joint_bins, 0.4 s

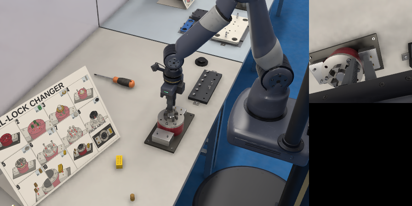R joints -24 30 108 0 42 25, 393 144 77, 0 0 -100, -1 -100 0, 17. Torso joints 535. Base. Camera 5 1190 1069, 30 -69 -66, -91 -40 0

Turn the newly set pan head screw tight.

130 134 118 128 132 126 38 128 128 128 128
